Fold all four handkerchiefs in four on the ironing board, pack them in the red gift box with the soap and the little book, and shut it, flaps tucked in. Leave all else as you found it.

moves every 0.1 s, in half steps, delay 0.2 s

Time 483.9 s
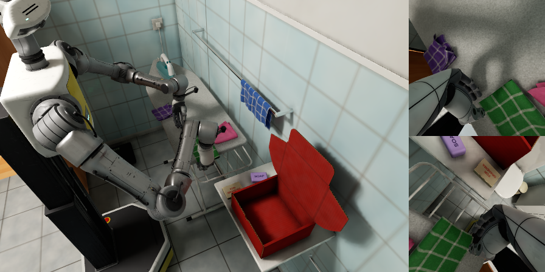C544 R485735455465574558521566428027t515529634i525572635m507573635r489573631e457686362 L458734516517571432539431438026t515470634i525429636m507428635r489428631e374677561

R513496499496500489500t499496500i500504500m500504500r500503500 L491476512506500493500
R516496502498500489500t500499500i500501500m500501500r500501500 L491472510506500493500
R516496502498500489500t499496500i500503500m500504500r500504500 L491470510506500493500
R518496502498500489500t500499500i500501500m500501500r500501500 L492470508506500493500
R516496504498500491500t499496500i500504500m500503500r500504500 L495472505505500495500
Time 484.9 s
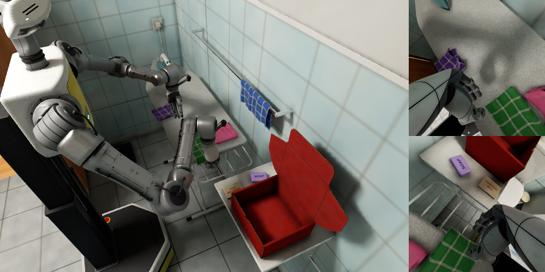C544 R493733457476581554532559426044t514521634i525581636m507581635r489582631e460684365 L455721522523575438531433432026t515470634i525429636m507428635r489428631e369672567

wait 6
R499502498
hold
hold
R499500498500498500500 L496498499
R499500498500496498500 L496498501
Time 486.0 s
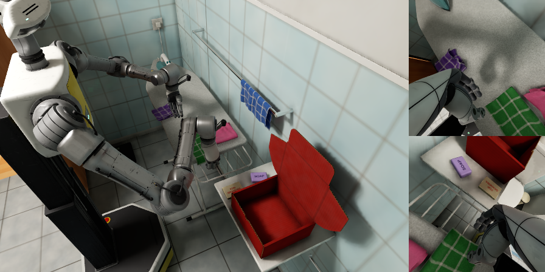C544 R493733457477581554532559425055t513515634i525587636m507587635r489587631e460684366 L455721522523574437531433432026t515470634i525429636m507428635r489428631e369672567

R497498495501494496500 L495496505500500498500
R497498495501492496500 L494494507
R499498498501488494500 L493492511501500496500
R499496498502486492500t500499500i500501500 L492492515501500496500
R499496498500482490500 L489490522501500496500
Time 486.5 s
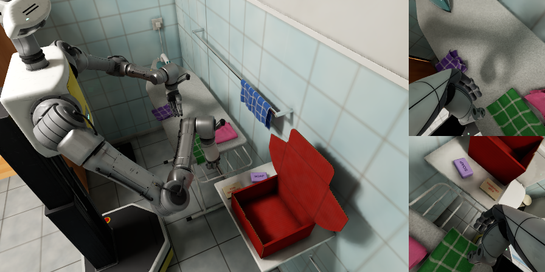C544 R493733457476582552539558428055t513515634i525587636m507587635r489587631e460683365 L454720524525574438530433432026t515470634i525429636m507428635r489428631e366671568

R499496498500478490500m500501500r500501500 L488488526501500494500e479480518
R499494498501476486500t500499500 L485486527502500492500
R497494497501474486500t500499500i500501500m500501500r500501500 L484484531502500492500
R497494497502472484500 L484484533501500494500
R497494497502470484500t500499500i500501500m500501500r500501500e516484504 L484484533502500492500
